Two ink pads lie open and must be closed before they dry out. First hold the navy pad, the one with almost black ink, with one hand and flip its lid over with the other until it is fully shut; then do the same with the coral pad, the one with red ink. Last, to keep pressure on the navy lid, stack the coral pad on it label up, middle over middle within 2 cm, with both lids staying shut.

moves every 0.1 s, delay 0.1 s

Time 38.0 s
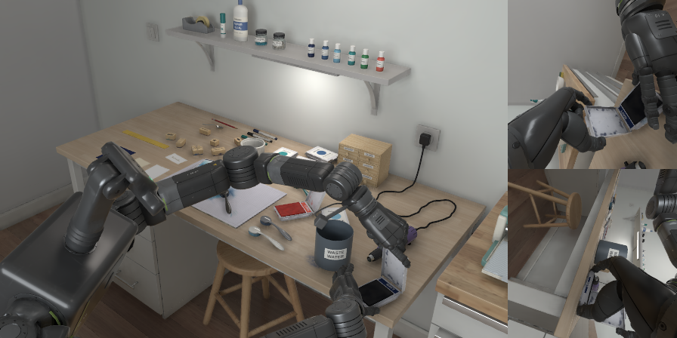C528 R565707477572549548447494585086t518505625i523591628m504622622r485626614l467608600e472687408 L582684488543586526448500585045t514493624i515411625m506455562r490458556l478458551e492655546

hold
Rm500502499r500502499l499504497 L499499499500500499500t501492500i500508500
Lt499500500i499500500
Rl499504497 Lt500501500i500499500r500501500
Rl499504497 Lt500501500i500498500
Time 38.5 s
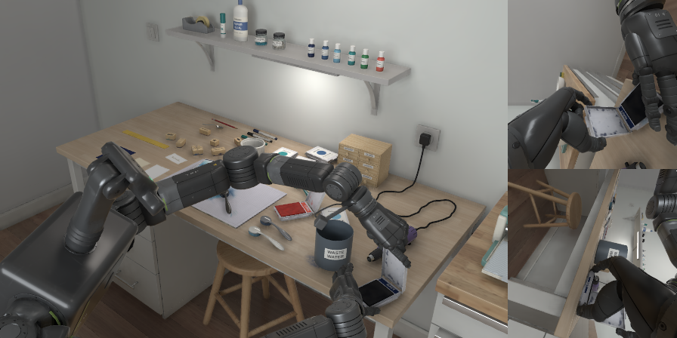C528 R565707477573549548447494585087t518505625i523591628m504623622r485627613l466611598e472687408 L583684488544586527448500586046t514494624i514411625m506455562r490457556l478458551e492655546

Rl499504497 Lt500501500i500498500
Rl499504497 Lt500502500i500497500
Lt501508500i501494500m500501504r500500503l501502502
Lm500502507r500501503l500502505
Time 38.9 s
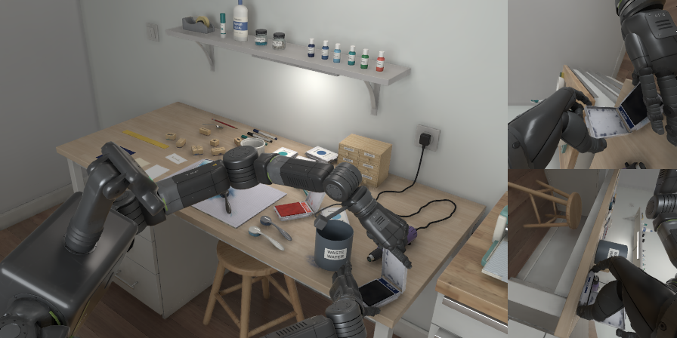C528 R565707477573549548447494585087t518505625i523591628m504623621r485627613l465615595e472687408 L583684488544586526448500586050t514496624i514408625m506455562r490458556l478458551e492655546

Lm500502507r500501507l500501504
Lt500501500m500500506l500501503
L499498500m500500505r500500504l500500502
L501498501500500501500r500500502
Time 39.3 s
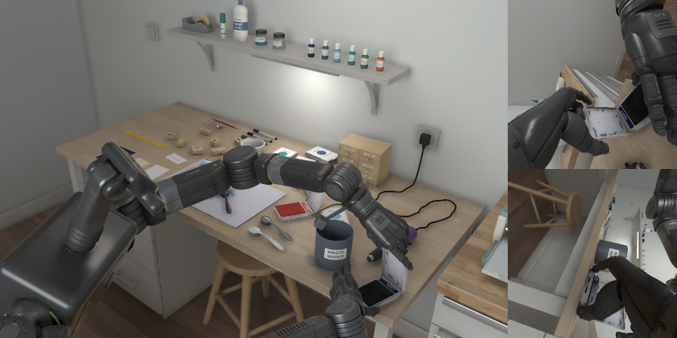C528 R565707477572549548447494585087t518505625i523591628m504623621r485627613l465616593e472687408 L583684488544586526448500586059t515504624i515403625m506457571r490460563l478461556e492655546

L507496505501501503500r500500502l501500502
L516495510502503506500
L519494513502504507500l500500502
L517495513501504507500l500500502
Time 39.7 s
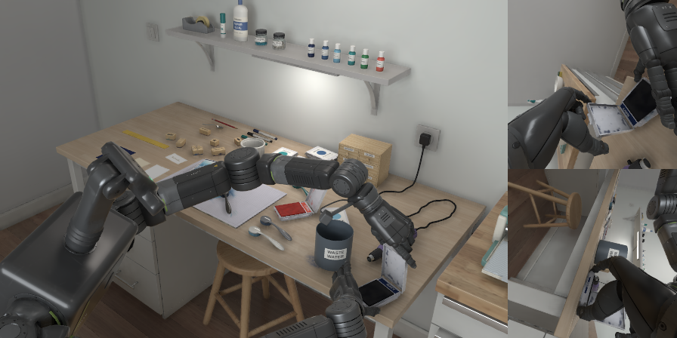C528 R565707477572549549447494585087t518505625i523591628m504624621r485627613l465616593e472687408 L586683490541587527450497586058t515503624i515403625m506457574r490460565l479461558e493655542

L508496515501504507500
L496497519502504508500
L484497514502505509500
L475495499502505509500
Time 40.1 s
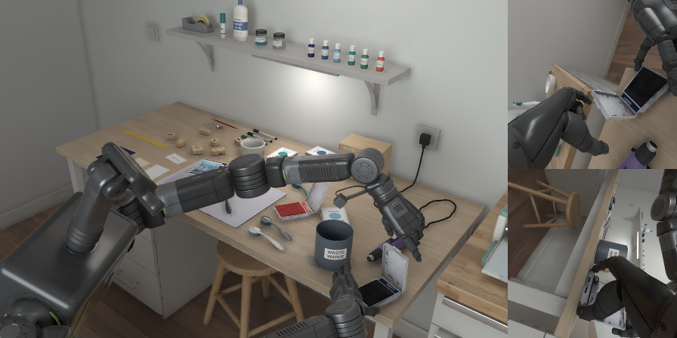C528 R565707477572549549447494585087t518505625i523591628m504624621r485627613l465616593e472687408 L590683497532591526456490589058t515503624i515403625m506457574r490460566l479461560e496654533

L469497486503506511500
L468501482503506512500e502496493
L471508483503506514500e501498488
L474514486503507514500
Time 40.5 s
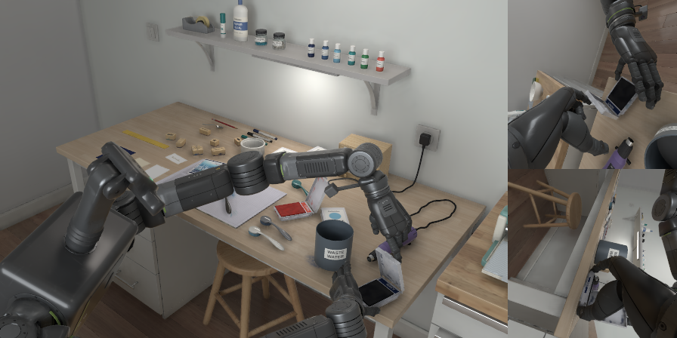C528 R565707477572549549447494585087t518505625i523591628m504624621r485627613l465616593e472687408 L578683494520594527466480592058t515503624i515403625m506457574r490460566l479461560e495652534

L478519488502507514500
L483523491502507514500
L488521494502505511500
L491516496501503506500
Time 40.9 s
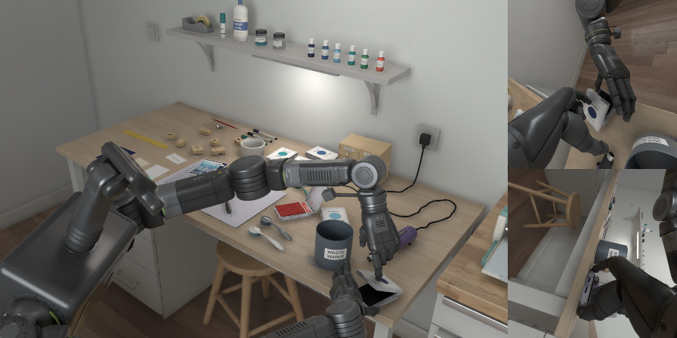C528 R565707477572549549447494585087t518505625i523591628m504624621r485627613l465616593e472687408 L569691490503595530480472594058t515503624i515403625m506457574r490460566l479461560e497654528

L493512499501501503500
L494510500
L496509500
L497508500
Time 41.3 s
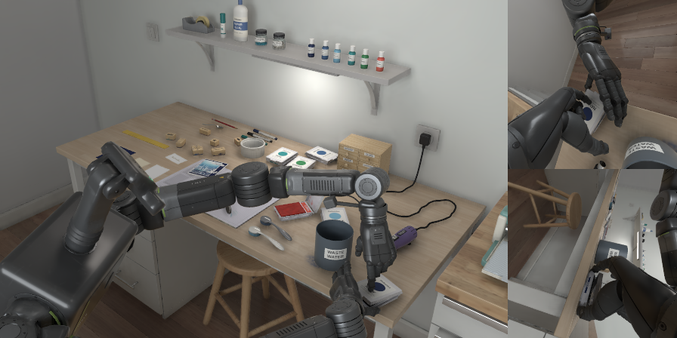C528 R565707477572549549447494585087t518505625i523591628m504624621r485627613l465616593e472687408 L566697489498595531485469594058t515503624i515403625m506457574r490460566l479461560e497658528

L498507499
L498508499
L499508500
L499506501501500500500
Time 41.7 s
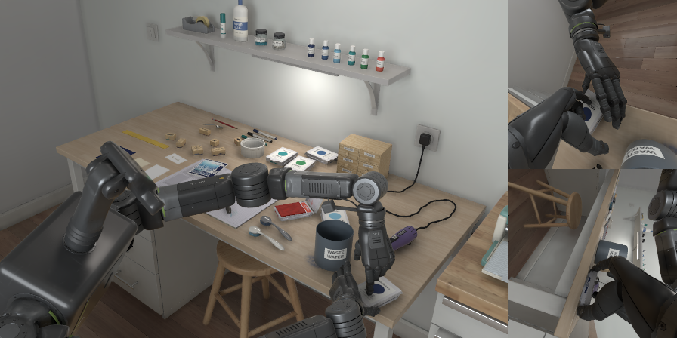C528 R565707477573549548447494585087t518505625i523591628m504624621r485627613l465616593e472686408 L566699488499595530485470594058t515503624i515404625m506457574r490460566l479461560e497659529

Li500498500
hold
Li500497500
Rt501506500i500494500l499502498 L500500502502499499500t500503500i500493499
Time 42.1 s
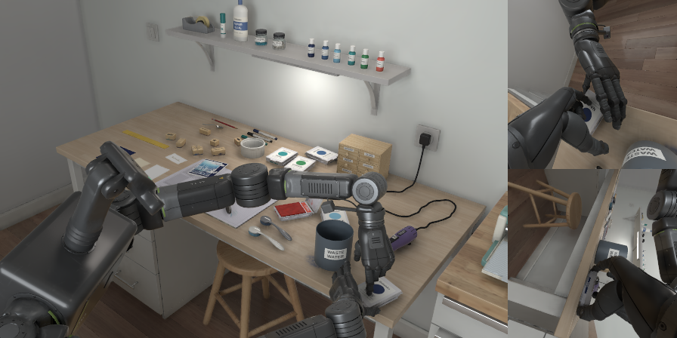C528 R564708477573549549447494585087t517505625i523591628m504624621r485627613l465616593e472686408 L566699488499596529485471595057t515503624i515405626m506457574r490460566l479461560e497659530

Rt501500500i500499500l499500500 L503492504502498497500i500492499
Rt500499500i500501500l500499500 L506486503501496493500i500492498
Rt501499500i500502500l501499501 L505484499500495489500i500498500
R496496498t501498500i500502500 L504489495499494487500i500502501e495495517
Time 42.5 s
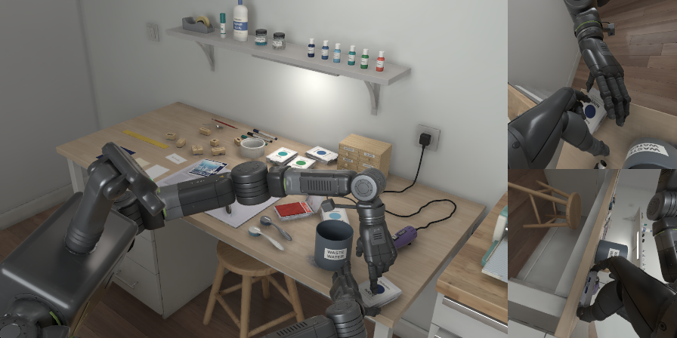C528 R565708477572549549447494585090t517503625i523593627m504624621r485627613l465616593e472687408 L569696489506595529478473594065t515506624i515397624m506457574r490460566l479461560e496658533

R495494498m500499500r500499501l501500501e500498494 L504497493498494487500
R493491495t500499500e500498487 L504503491498494487500
R490486492t499493500i499503499m500491502r501490505l503494505e498499479 L504505490498494487500
R483484487t498493500m500486503r502484506l505491507e497501467 L502505490498494487500
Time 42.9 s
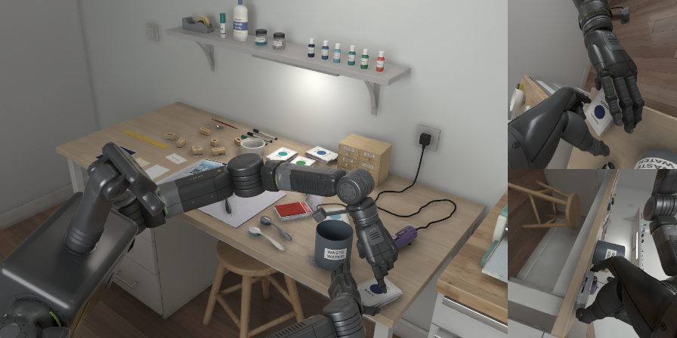C528 R563705476573549548447494585093t517501625i523595627m504622622r485626614l466615595e472687404 L571696486520594528467480592063t515506624i515400625m506457574r490460566l479461560e495657540

R478486480t498494500i499504499m500485503r502482506l505491507e494503458 L502505491498494487500
R475490474i499503499m500488502l503492505e491506456 L501505493498495488500
R474493471501500500500m500492501r500491502l502494503e488508458 L499506494498495488500
R475495472r500494501 L498506496498495488500
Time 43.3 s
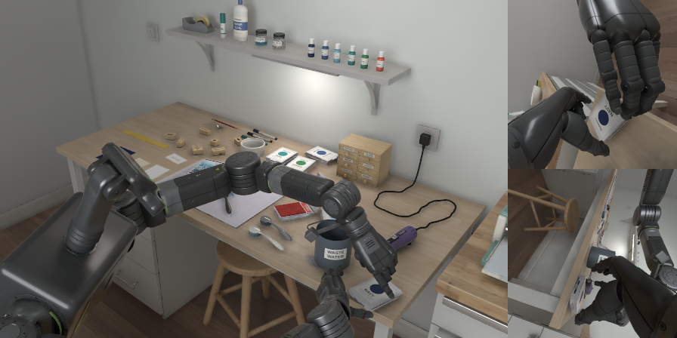C528 R554700467573549548448494585093t515493625i521599626m504604625r487606621l471603603e470688387 L573698483534590527456489589063t515506624i515400625m506457574r490460566l479461560e493659545

R478496476i500501500m500498500 L497506497498495489500
R483497480m500499500 L497505498498496491500
R488498485m500499500r500499500 L497503499499497494500
R492498490l500500501 L498501499500498496500
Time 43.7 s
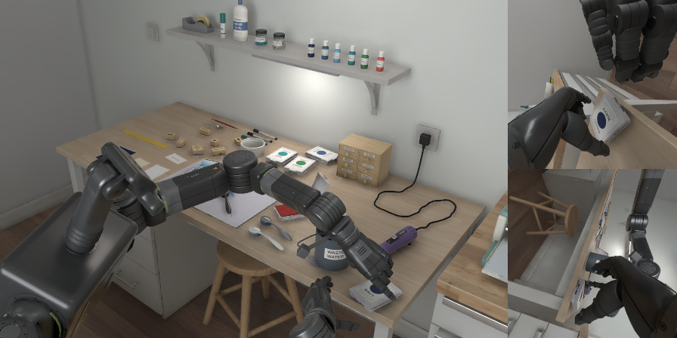C528 R546699458573548548448494585092t515494625i521600626m504601625r487602622l472601604e464690373 L573701482545585527450499586063t515506624i515400625m506457574r490460566l479461560e491661550

L498500499
hold
hold
hold
hold
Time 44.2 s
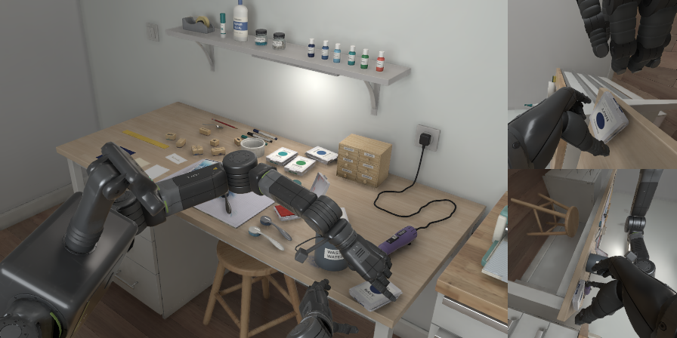C528 R545699456573549549447494585092t515494625i521600626m504601625r487601622l472600604e463691370 L573701482547584528449500586063t515506624i515400625m506457574r490460566l479461560e490661551

hold
R500499500
R501499500
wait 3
L499503499
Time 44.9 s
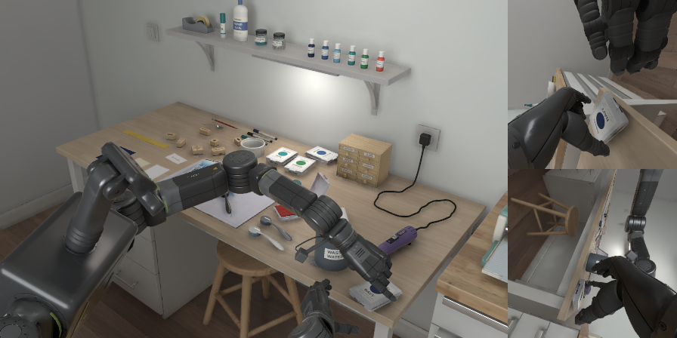C528 R546699456573549549447494585092t515494625i521600626m504601625r487601622l472600604e463691371 L573701482547584528449500586063t515506624i515400625m506457574r490460566l479461560e490661551

L498508499500501500500
L498512499
L498512500
L499509500
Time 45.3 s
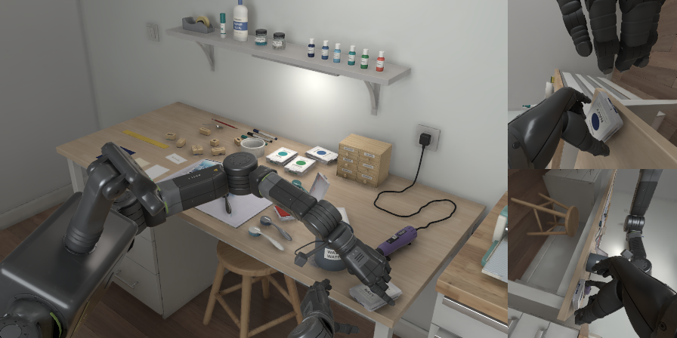C528 R546699456573549549447494585092t515494625i521600626m504601625r487601622l472600604e463691371 L572706482547584528449500586063t515506624i515400625m506457574r490460566l479461560e490664552

L499504500
L499501500
hold
hold
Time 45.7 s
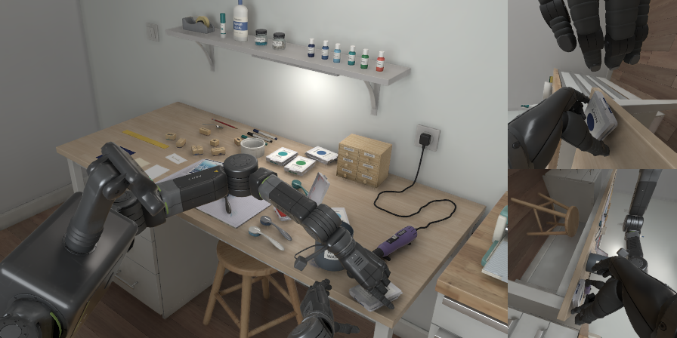C528 R546699456573549549447494585092t515494625i521600626m504601625r487601622l472600604e463691371 L572708482547584528449500586063t515506624i515400625m506457574r490460566l479461560e490664552

hold
Lt500494500i500504500
Lt500488500i500509500
Lt500488500i500510500
Lt500489500i500510500
Lt500499500i499500500
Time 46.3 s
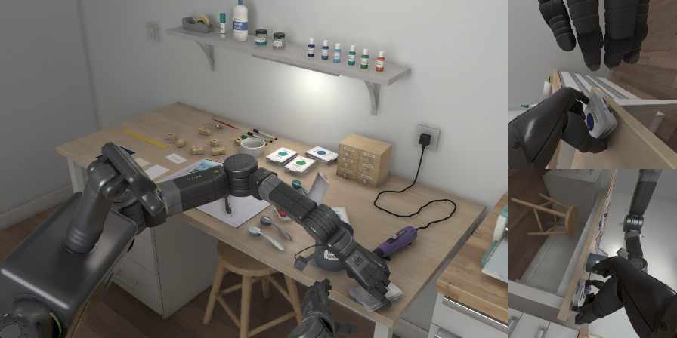C528 R546699456573549549447494585092t515494625i521600626m504601625r487601622l472600604e463691371 L572708482547584528449500586049t515496624i515408626m506457574r490460566l479461560e490664552

L499498499t500492501i500507501m500500499r500500499l500500499
Lt501484500i501515501m500500497r500500497l500500497
Lt501479499i502521500l501500497
Lm500500497r500500497
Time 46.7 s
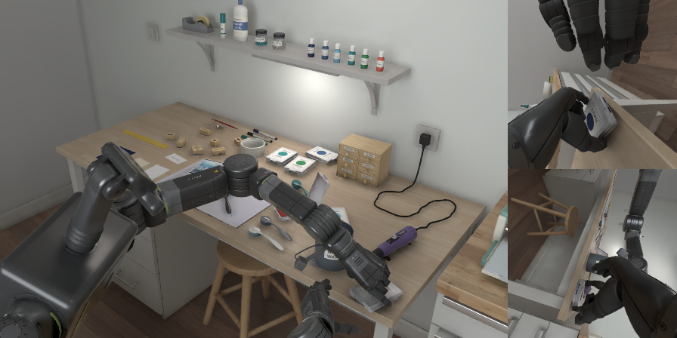C528 R546699456573549549447494585092t515494625i521600626m504601625r487601622l472600604e463691371 L572708482547584528449500586047t515495625i515409626m506457573r490460564l479461558e490664552

Lm500500497r500500497l501499498
Lm500500497l500500498
Lm500500497r500500497l500500498
Lm500500497l500500498
R498495500e499505507 L498495500500500499500m500500497r499499497l500499498
R498486500500500499500e497507515 L498486500e499504497
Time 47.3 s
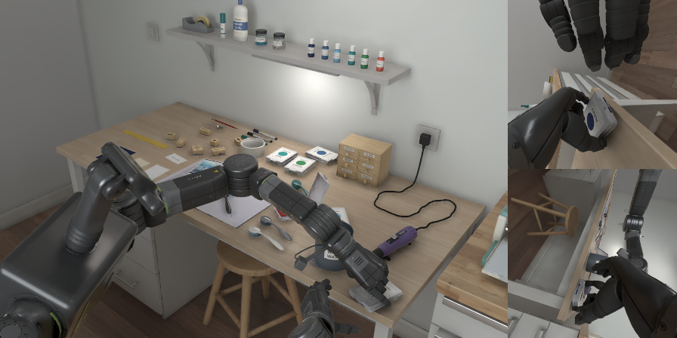C528 R546699456573549549447494585092t515494625i521600626m504601625r487601622l472600604e463691371 L572708482547584528449500586046t515494625i516409626m506457567r491460559l479460554e490664552

R497477500500500498500e493500522 L498475500m500499498l500499498e496503495
R497471500e491489526 L498469500499500499500e494497492
R497468499e491481527 L498466499m500499498r500499499l500499499e493491490
R498471499e492479526 L498471499500500499500e494490488
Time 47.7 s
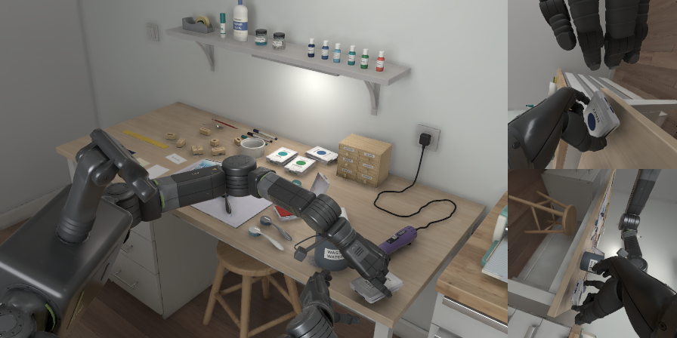C528 R545690456574547549447495585092t515494625i521600626m504601625r487601622l472600604e461690378 L572698482548584527449501586046t515494625i516410626m506456564r490459557l478459552e488663551

R500478499e493477522 L499477499e494489488
R500481500e493475519 L500480499r500499499e494487488
R499481499e492474518 L499481500e493486488
R499478499e493472520 L499479499e493485487
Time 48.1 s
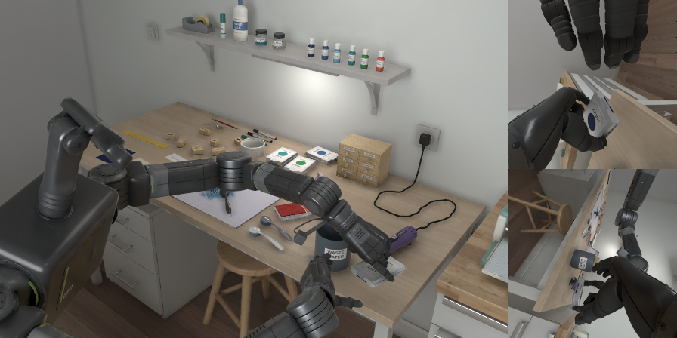C528 R545680456573547549447495585092t515494625i521600626m504601625r487601622l472600604e457680387 L572688482548583527449502586046t515494625i516410626m506455563r490458556l478458551e485658547

R499480500e493471520 L499479499e493485486
R499482500e493470520 L499482499501500501500e493487485
R499485499500500501500e493470520 L499486499e493489484
R500490499e494471521 L499490499e492492484
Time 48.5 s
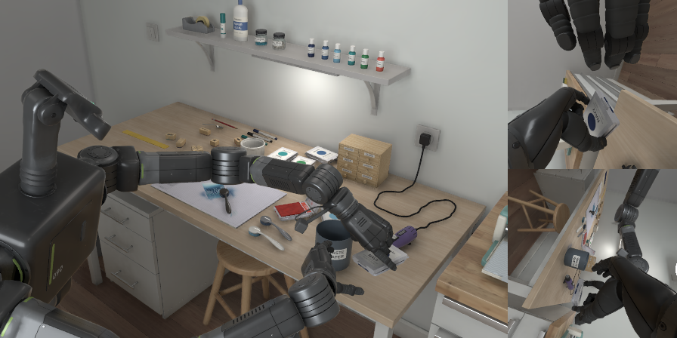C528 R545671456573547549447495585092t515494625i521600626m504601625r487601622l472600604e453666396 L572679482548584527449500586046t515494625i516410626m506455563r490457556l478458551e481650541

R500498499e497484516 L500497499500500500500e495501487
Re499495509 L499502499e499506491
R500502499500501501500
hold
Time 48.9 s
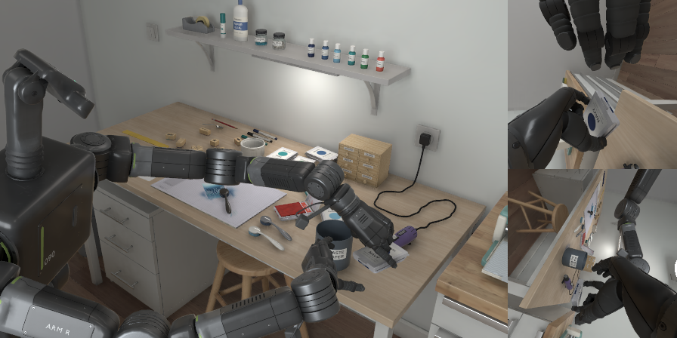C528 R545671456573548549447494585092t515494625i521600626m504601625r487601622l472600604e452662400 L572679482547584527449500586046t515494625i516410626m506455563r490457556l478458551e479651538

R498495499
R497496499 L498495500500500500500
L493494508500499500500
L485492519500498500500
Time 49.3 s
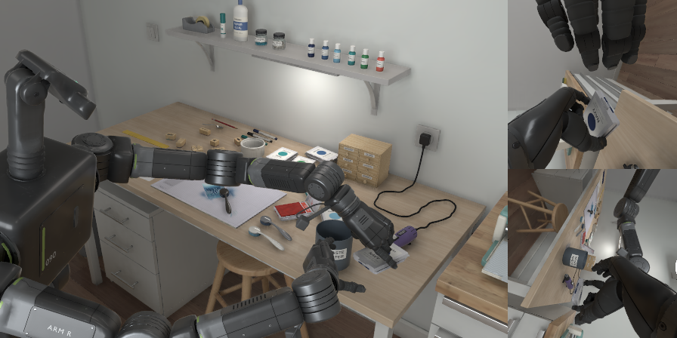C528 R546670456573548549448494585092t515494625i521600626m504601625r487601622l472600604e452662400 L572679482547584527449500586046t515494625i516410626m506455563r490457556l478458551e479651538

L477490531500498500500
L472487539500497500500
L468488543500496500500
L466490543500496500500
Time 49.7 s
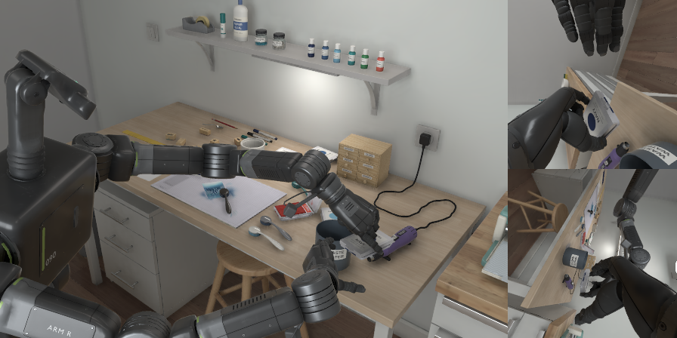C528 R546670456573548549448494585092t515494625i521600626m504601625r487601622l472600604e452662400 L564676494546584529447500585046t515494625i516410626m506455562r490457556l478458551e474652551

L465495542500497501500
L464497542500496501500
L463498542500496501500
L464499541500496501500
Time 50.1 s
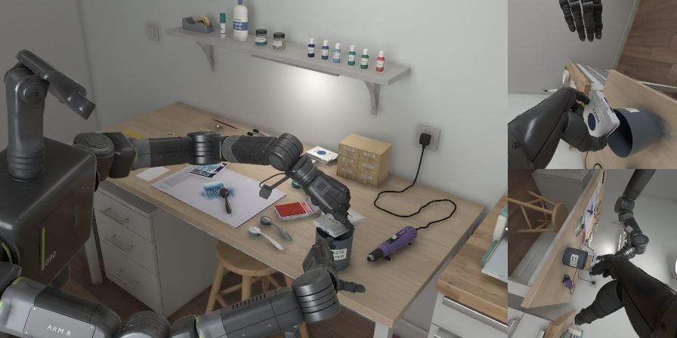C528 R546670456573548548448494585092t515494625i521600626m504601625r487601622l472600604e452662400 L550674512545584531442501582046t515494625i516410626m506455562r490457556l478458551e463651570

L464501542500496501500e461484537
L465502542501496501500e458480535
L467505543501497500500
L469507544500497500500
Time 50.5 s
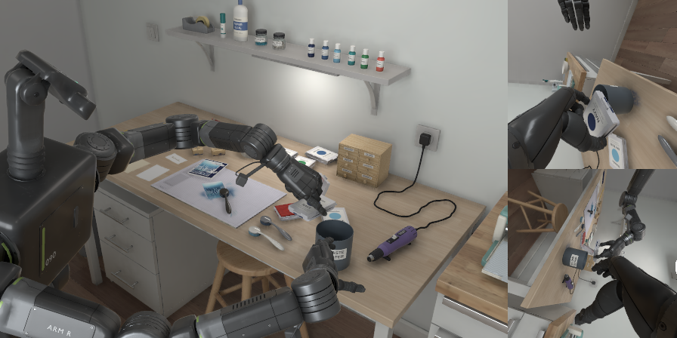C528 R546670456573548549448494585092t515494625i521600626m504601625r487601622l472600604e452663400 L536675530543584534438500578046t515494625i516410626m506455562r490457556l478458551e446645586

L472511545500496501500
L474513544500496501500
L475515545500496500500
L475515547500497500500
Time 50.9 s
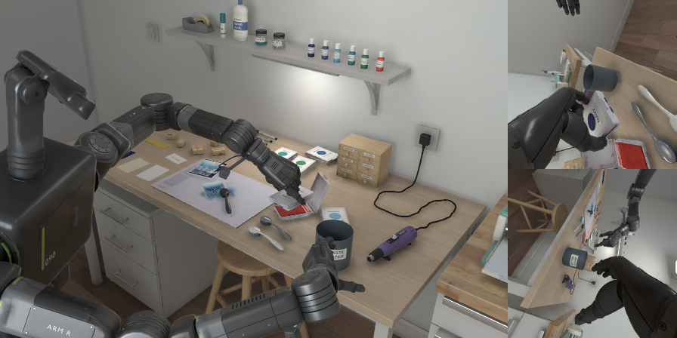C528 R546670456573548548448494585092t515494625i521600626m504601625r487601622l472600604e452662400 L524679549541584536434500575046t515494625i516410626m506455562r490457556l478458551e427634596

L476515546500497500500
L477515545500496500500
L477516546500496501500
L478516546500497501500e479482499
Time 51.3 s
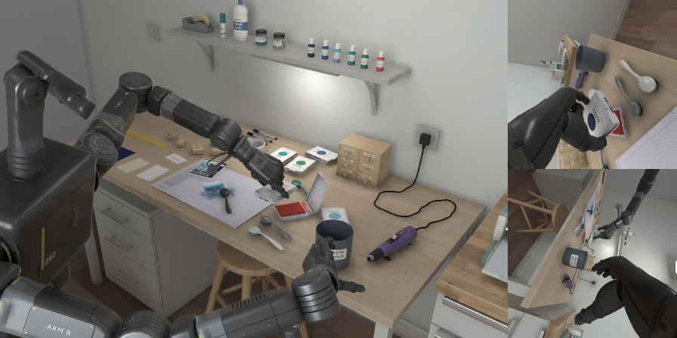C528 R546670456573548548448494585092t515494625i521600626m504601625r487601622l472600604e452662400 L514687569539584538430500572046t515494625i516410626m506455562r490457556l478458551e412620598

L479516547500497500500e485484498
L480515546500496500500e491486497
L482516543501496500500e493496499
L486517537501497500500e491512503
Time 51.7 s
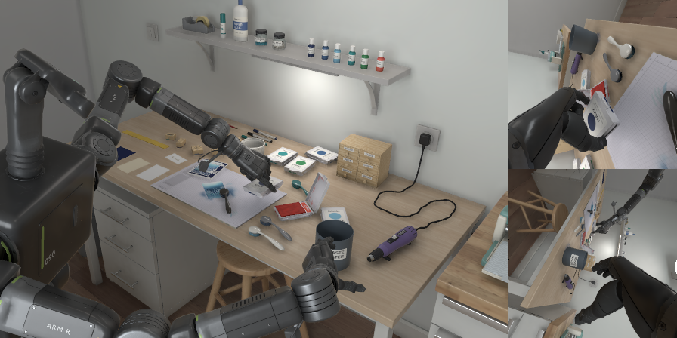C528 R546670456573548549448494585092t515494625i521600626m504601625r487601622l472600604e452662400 L505695591536584540426500567046t515494625i516410626m506455562r490457556l478458551e404613597

L492517522e495516504
L496517509
L498514501
L499509499
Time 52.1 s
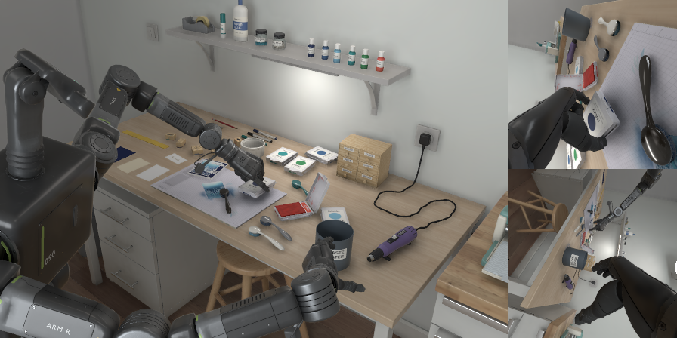C528 R546670456573548548448494585092t515494625i521600626m504601625r487601622l472600604e452662400 L502702600535584541425500566046t515494625i516410626m506455562r490457556l478458551e403617598

L499504498
hold
hold
L499499499t502484499i500517500
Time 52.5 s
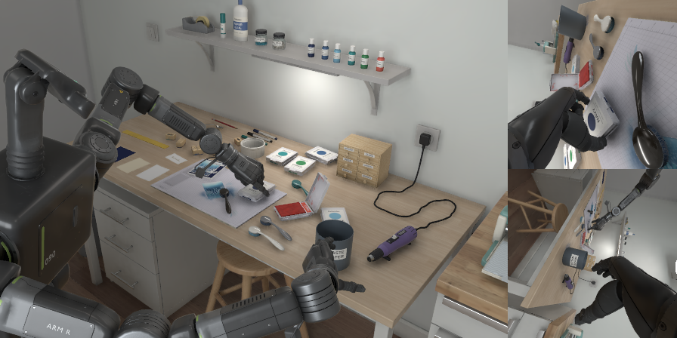C528 R546670456573548548448494585092t515494625i521600626m504601625r487601622l472600604e452662400 L502705600535584541425499566046t515494625i516410626m506455562r490457556l478458551e404619598

Lt501493500i500507500
Lt500501500i500499500
L499497498
L499486498t500502500i501499500
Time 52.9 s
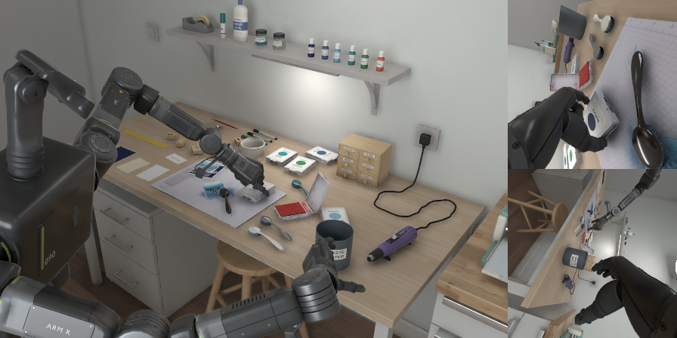C528 R546670456573548548448494585092t515494625i521600626m504601625r487601622l472600604e452662400 L502705600535584541425499566048t515495625i516408626m506455562r490457556l478458551e404619599

L501475497t500502500i500498500
L509470491500505500500t500505500i500496500m500500501r500500501
L518473483500511500500t499510500i499493500m500501505r500502503l500500503
L527483478500516499500m500502507r500502506l500501504
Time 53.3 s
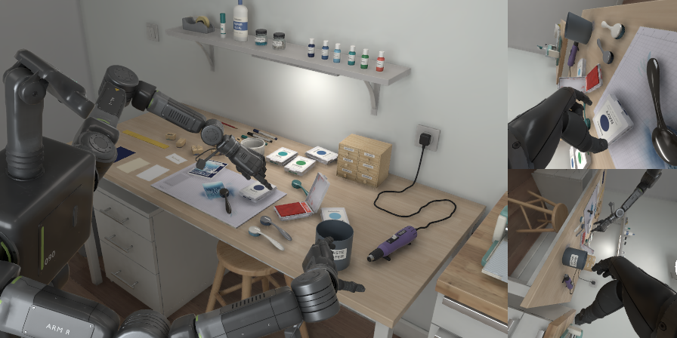C528 R545670456573548548448494585092t515494625i521600626m504601625r487601622l472600604e452662400 L505696598537584539428499570054t516499625i516404626m506455563r490458557l478458551e402617598

L530494476500517500500m500501507r500501504l501503504
L532499474500518500500m500500506l501502504
L531499473500518499500m500499504r500500502l501501504
L530498474500518499500
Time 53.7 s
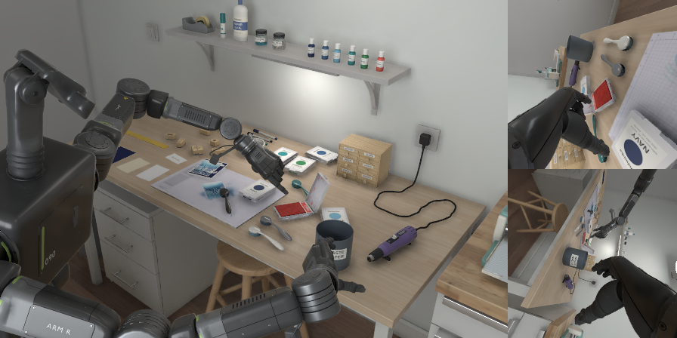C528 R546670456573548548448494585092t515494625i521600626m504601625r487601622l472600604e452662400 L518694587546584529448499585063t515506625i515400626m506457572r490459562l479461557e410627599

L530499475500517500500i500499500m500500501r500500502
L528504478500515500500m500500501r500500502l500500501
L523511482500512500500r500500502
L513514490500507499500r500500502
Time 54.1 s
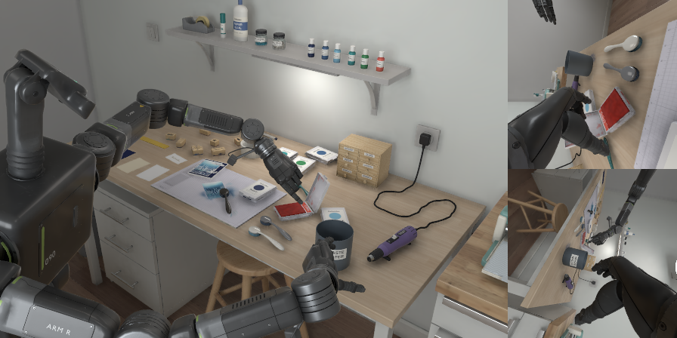C528 R546670456573548548448494585092t515494625i521600626m504601625r487601622l472600604e452662400 L531696577551584517469500595063t515506625i515401626m506456574r490459564l479461559e425634597

L505514497
L500509500
hold
hold
